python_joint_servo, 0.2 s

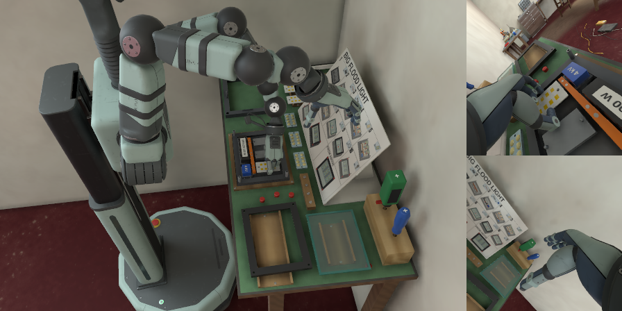R joints 170 -14 -36 99 -44 -35 11, 496 -265 1223, 0 0 -100, 100 0 0, 81, tips 13 -10 103, 18 89 104, 3 90 105, -11 90 102. L joints 109 -5 17 90 -29 -22 -72, 407 -42 804, -17 -4 -99, 11 99 -5, 23, tips 13 -15 90, 14 -64 92, 5 -37 53, -9 -36 48. Torso joints 714. Base. Camera 224 -844 1869, 6 64 -77, 98 -19 -8
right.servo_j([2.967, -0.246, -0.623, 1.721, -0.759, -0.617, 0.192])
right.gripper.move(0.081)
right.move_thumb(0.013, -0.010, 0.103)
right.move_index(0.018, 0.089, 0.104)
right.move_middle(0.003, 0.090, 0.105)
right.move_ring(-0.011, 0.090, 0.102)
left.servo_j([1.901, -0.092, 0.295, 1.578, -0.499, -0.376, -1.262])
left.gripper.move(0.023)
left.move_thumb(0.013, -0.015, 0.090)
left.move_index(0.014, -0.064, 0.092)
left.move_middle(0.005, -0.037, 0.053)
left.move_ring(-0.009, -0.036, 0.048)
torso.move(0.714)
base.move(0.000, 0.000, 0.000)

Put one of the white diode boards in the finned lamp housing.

left.servo_j([1.895, -0.094, 0.294, 1.575, -0.499, -0.374, -1.264])
left.gripper.move(0.008)
left.move_thumb(0.013, -0.019, 0.089)
left.move_index(0.014, -0.059, 0.090)
left.move_ring(-0.008, -0.036, 0.048)
